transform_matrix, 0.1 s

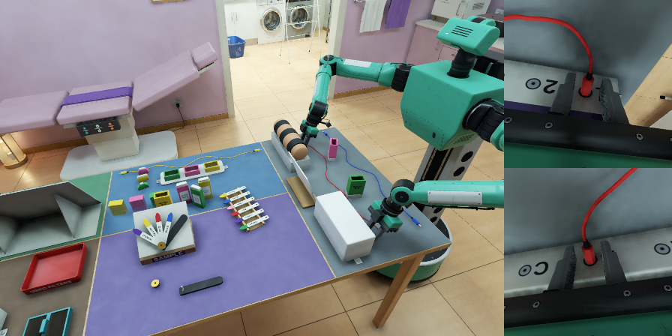R 605 -272 871, 34 -1 -94, 3 100 1, 32. L 624 348 871, 35 -2 -94, 3 100 -1, 32. Base. Camera 1194 845 1732, -20 -75 -63, -95 30 -5
right matrix: -0.938 0.033 0.344 0.605 0.032 0.999 -0.006 -0.272 -0.344 0.005 -0.939 0.871; gripper: 0.032
left matrix: -0.938 0.034 0.346 0.624 0.029 0.999 -0.021 0.348 -0.346 -0.010 -0.938 0.871; gripper: 0.032
base: 0.000 0.000 0.000

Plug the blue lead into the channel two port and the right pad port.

right matrix: -0.939 0.033 0.343 0.600 0.033 0.999 -0.007 -0.272 -0.343 0.005 -0.939 0.879
left matrix: -0.938 0.035 0.345 0.619 0.029 0.999 -0.021 0.348 -0.346 -0.009 -0.938 0.881
